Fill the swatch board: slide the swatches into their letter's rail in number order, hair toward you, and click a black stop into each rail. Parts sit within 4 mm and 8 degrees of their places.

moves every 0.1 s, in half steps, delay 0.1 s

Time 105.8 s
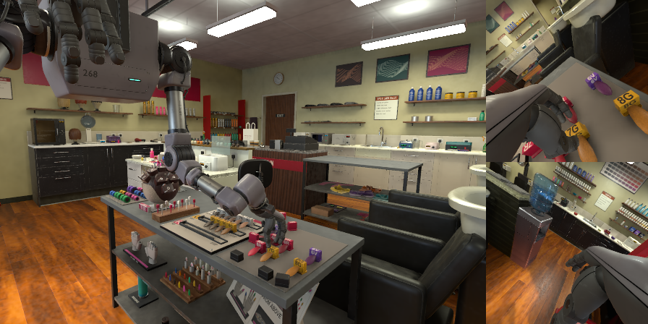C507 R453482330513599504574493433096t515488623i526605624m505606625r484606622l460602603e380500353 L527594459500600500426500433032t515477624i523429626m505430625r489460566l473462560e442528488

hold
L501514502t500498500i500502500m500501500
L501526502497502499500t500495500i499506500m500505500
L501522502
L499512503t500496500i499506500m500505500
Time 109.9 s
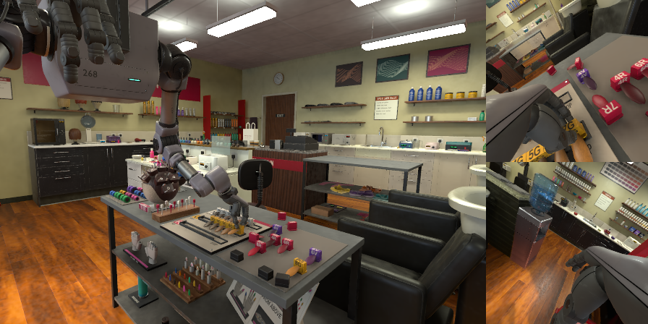C507 R453482330513599504574493433096t515488623i526605624m505606625r484606622l460602603e379500353 L498596503503599490431494428011t515468624i521442626m505441625r488458556l472461551e416517533

L481504512
L475502523
L472502526
L475502523
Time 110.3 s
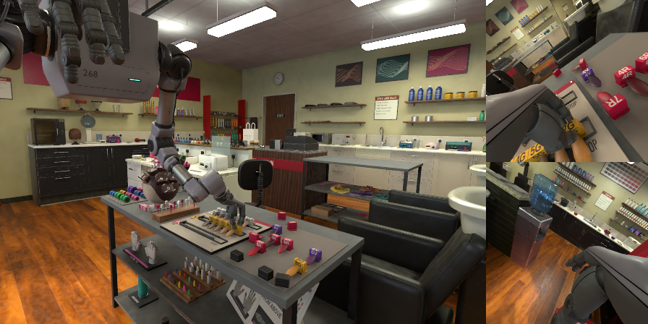C507 R453482330513599504574493433096t515488623i526605624m505606625r484606622l460602603e380500353 L494597505506600499431503427011t515468624i521442626m505441625r488458556l472461551e412517530

L481502518
L487502511
hold
hold
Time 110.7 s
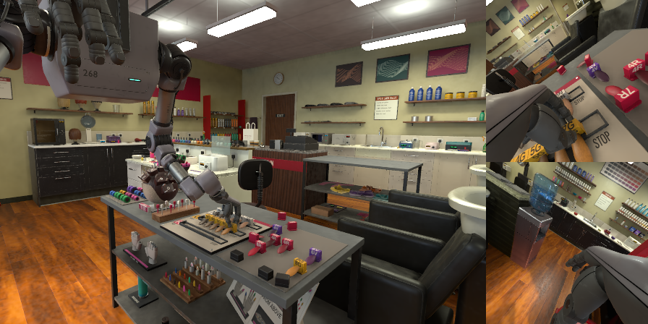C507 R453482330513599504574493433096t515488623i526605624m505606625r484606622l460602603e380500353 L490597509506600499432503427011t515468624i521442626m505441625r488458556l472461551e409515533

hold
L500500500t501490497i500506498m500504498r500499500
L499498498t499500500i500501500m500501500r500499500
L501488497t500501500i500499500m500499500r500501500
L504478494500502500500r500501500
L516474481t501500500i500499500m500499500
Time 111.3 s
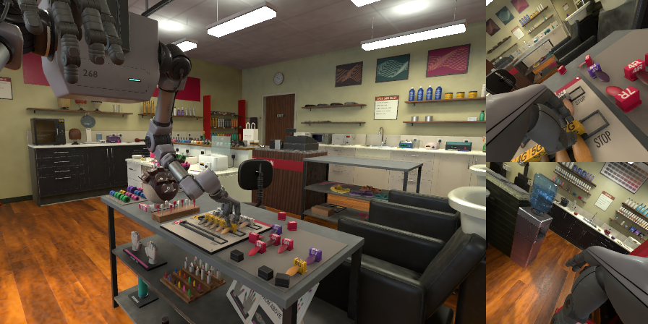C507 R453482330513599504574493433096t515488623i526605624m505606625r484606622l460602603e380500353 L490595509505600499431503427015t514470625i522441626m505440625r488458556l472461551e409514533

L530478462500502500500t500501500i500498500m500499500
L548486436501504502500t500504500i501493500m500495500r500501505l500501504
L561494420501506502500t500507500i501490499m500491500
L566498412501506502500t500507500i501491499m500491500r500501505l500501505
